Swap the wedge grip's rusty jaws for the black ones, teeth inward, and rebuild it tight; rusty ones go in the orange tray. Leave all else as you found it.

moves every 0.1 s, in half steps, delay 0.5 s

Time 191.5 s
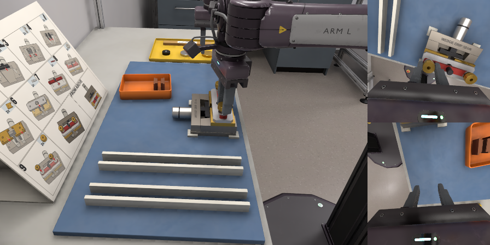C535 R524584460500600500400500505042e612530457 L527590391500600500502500600027e596528350

L501498498500568500511e485498494
L501498498500536500500
L501498498500510500500
hold
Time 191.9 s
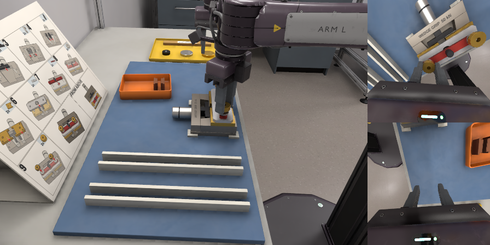C535 R525584460500600500400500505042e612529457 L527590391500600500578500562027e595528349

hold
hold
hold
hold
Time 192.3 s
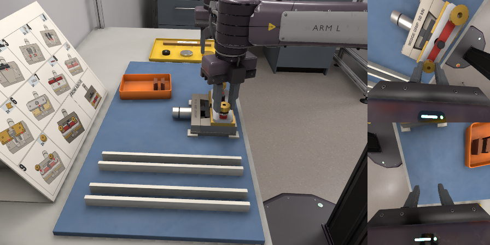C535 R524584460500600500400500505042e612529457 L527590391500600500594500534031e593527348

hold
L503500499500474500500
L503500499500444500500
L502498501499416502500
L502498501499396502500
L503498499502386501500
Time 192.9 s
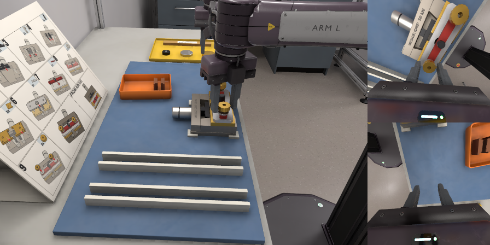C535 R524584460500600500400500505042e612529457 L527590391500600500594500534038e593527349

L502498501502386501500
L502498501500386500500
L501498498499386502500
L503500499499386502500
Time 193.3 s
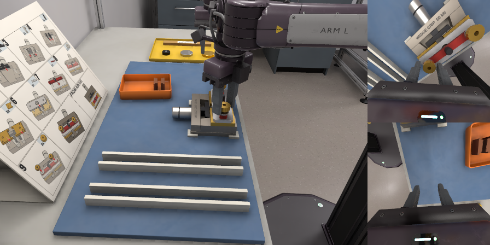C535 R524584460500600500400500505042e612529457 L527590391500600500557500582038e598528350

L503500499500386500500
L503498499500386500500
L501498498500384500500
L503500499500384500500
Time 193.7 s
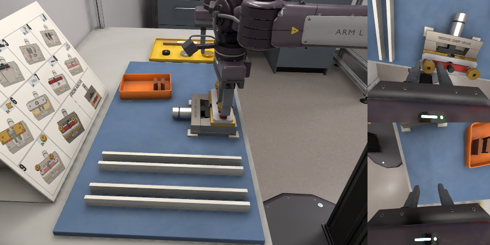C535 R524584460500600500400500505042e612529457 L527590391500600500471500596038e604529350

L502498501500386500500
L500498500500386500500
L501498498500386500500
L503500499500386500500
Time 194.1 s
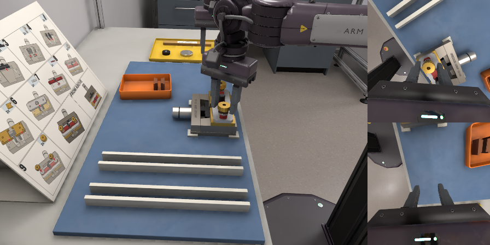C535 R524584460500600500400500505042e612529457 L527590391500600500407500537038e607529350

L503500499500386500500
L503498499498386499500e481498514
L503498499498386499500
L502498501500386500500
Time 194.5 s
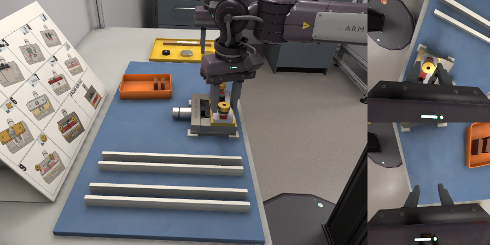C535 R524584460500600500400500505042e612529457 L527590391500600501413500451038e608529350

L500498500500386500500
L501500498500386500500
L501500498500386500500
L503498499500386500500
